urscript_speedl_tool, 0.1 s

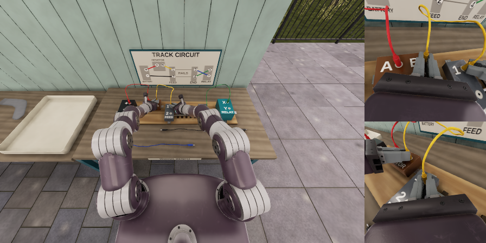R -78 710 669, -64 42 64, 71 0 71, 12. L -201 705 708, 30 42 86, 94 0 -33, 12. Base. Camera 779, 0 81 59, 100 0 0

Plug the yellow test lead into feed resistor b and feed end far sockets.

speedl(in_tool([0.000, 0.000, 0.000, 0.00, 0.00, 0.00]), a=5) # right
rq_move(255) # right
speedl(in_tool([0.002, 0.000, -0.004, 0.00, 0.00, 0.00]), a=5) # left
rq_move(254) # left
set_base([0.000, 0.000, 0.00])
